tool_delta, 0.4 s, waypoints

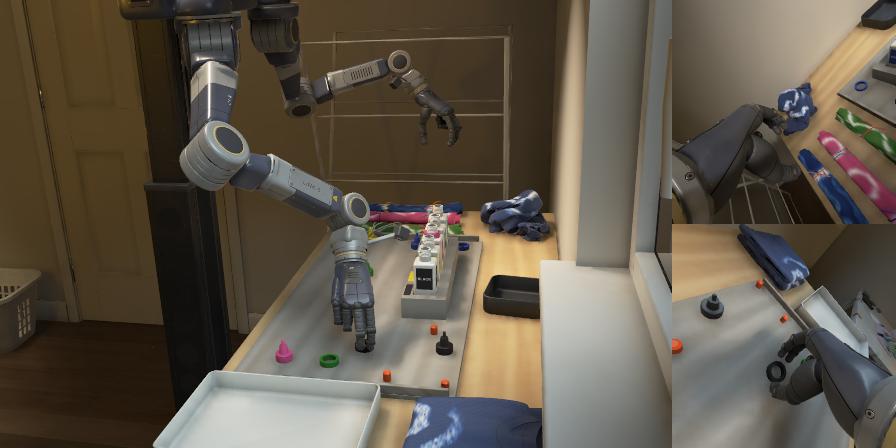R 18 641 1250, 0 100 0, 4 0 -100, 42, tips 15 18 124, 24 76 125, 6 75 125, -10 40 66, -21 39 59. L 258 446 2018, 0 100 0, -89 0 47, 60, tips 15 -9 124, 24 -84 125, 7 -84 125, -10 -40 66, -22 -39 60. Base. Camera 674, -2 32 95, 100 5 0

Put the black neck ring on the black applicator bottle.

R500500511500500500487t500506500i500492500m500492500r500500500l500500500 L500500500500500500501t500500500i500500500m500500500r500500500l500500500
